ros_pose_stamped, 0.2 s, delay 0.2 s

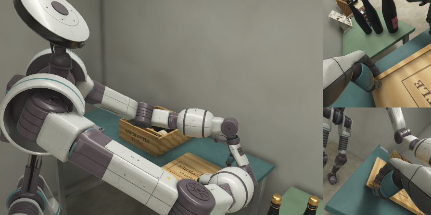R 621 -36 46, -13 20 -97, -56 79 24, 12, tips 21 42 153, 30 75 155, 6 75 154. L 825 110 45, -14 20 -97, -56 79 24, 12, tips 21 -42 153, 30 -75 155, 6 -75 154. Base. Camera 183 -1071 930, 20 90 -38, 98 -20 4
right_pose: {position: {x: 0.6205, y: -0.0360, z: 0.0457}, orientation: {x: 0.299, y: -0.946, z: -0.118, w: 0.034}}
right_gripper: {position: 0.0121}
right_thumb: {thumb_x: 0.0215, thumb_y: 0.0424, thumb_z: 0.1534}
right_index: {index_x: 0.0300, index_y: 0.0745, index_z: 0.1546}
right_middle: {middle_x: 0.0060, middle_y: 0.0753, middle_z: 0.1543}
left_pose: {position: {x: 0.8255, y: 0.1103, z: 0.0449}, orientation: {x: 0.299, y: -0.947, z: -0.115, w: 0.036}}
left_gripper: {position: 0.0121}
left_thumb: {thumb_x: 0.0214, thumb_y: -0.0424, thumb_z: 0.1532}
left_index: {index_x: 0.0297, index_y: -0.0746, index_z: 0.1545}
left_middle: {middle_x: 0.0061, middle_y: -0.0752, middle_z: 0.1540}
base: {forward: 0.0000, left: 0.0000, turn_left: 0.000}

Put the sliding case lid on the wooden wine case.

right_pose: {position: {x: 0.6204, y: -0.0362, z: 0.0477}, orientation: {x: 0.299, y: -0.946, z: -0.118, w: 0.034}}
right_gripper: {position: 0.0004}
right_thumb: {thumb_x: 0.0242, thumb_y: 0.0642, thumb_z: 0.1461}
right_index: {index_x: 0.0290, index_y: 0.0594, index_z: 0.1493}
right_middle: {middle_x: 0.0066, middle_y: 0.0680, middle_z: 0.1514}
left_pose: {position: {x: 0.8258, y: 0.1100, z: 0.0477}, orientation: {x: 0.299, y: -0.947, z: -0.115, w: 0.036}}
left_gripper: {position: 0.0004}
left_thumb: {thumb_x: 0.0235, thumb_y: -0.0667, thumb_z: 0.1439}
left_index: {index_x: 0.0297, index_y: -0.0586, index_z: 0.1485}
left_middle: {middle_x: 0.0063, middle_y: -0.0678, middle_z: 0.1510}
base: {forward: -0.0001, left: 0.0001, turn_left: 0.000}
